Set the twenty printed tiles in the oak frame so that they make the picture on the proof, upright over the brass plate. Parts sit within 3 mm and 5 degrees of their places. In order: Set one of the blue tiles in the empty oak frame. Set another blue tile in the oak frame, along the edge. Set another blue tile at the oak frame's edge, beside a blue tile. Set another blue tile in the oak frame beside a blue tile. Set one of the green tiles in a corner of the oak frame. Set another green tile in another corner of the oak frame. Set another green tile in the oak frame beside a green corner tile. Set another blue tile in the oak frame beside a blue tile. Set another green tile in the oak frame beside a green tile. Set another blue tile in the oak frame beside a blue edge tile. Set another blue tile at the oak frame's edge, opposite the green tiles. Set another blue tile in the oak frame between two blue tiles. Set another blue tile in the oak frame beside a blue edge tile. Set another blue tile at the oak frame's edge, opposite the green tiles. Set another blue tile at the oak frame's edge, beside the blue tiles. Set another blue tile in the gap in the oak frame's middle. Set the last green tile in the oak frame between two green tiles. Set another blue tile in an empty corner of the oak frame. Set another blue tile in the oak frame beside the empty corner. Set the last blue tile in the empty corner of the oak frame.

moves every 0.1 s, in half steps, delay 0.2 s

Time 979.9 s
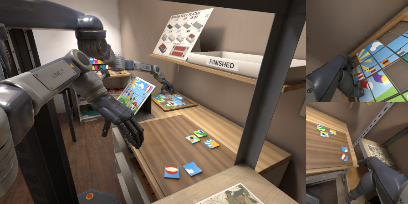C523 R476571350500600500596500473096t515488623i521606624m504606625r487607622l472604602e450527279 L533611555500600500407500462028t516482607i516423608m506456565r490459558l478458552e445542505

L496488499t499502501i499498502r500501500e498490506
L496486499t499504502i499496504
L499482496t499505504i499496505m500501504r500500503l500501501
L510482484m500500506r500500504l501503503
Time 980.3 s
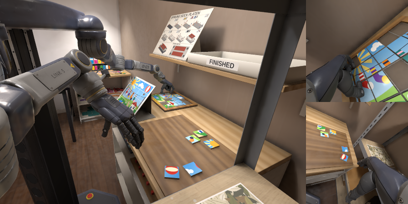C523 R476571350500600500596500473096t515488623i521606624m504606625r487607622l472604602e450527279 L533610555499600500407500462031t516484608i516421609m506456565r490459558l478458552e445541506

L523482472500502500500m500500506l500501503
L538486450500506500500m500500505r500500502l500501502
L550490429500508500500m500501504r500500502l500500502
L553494409500510500500r500500502e520492499
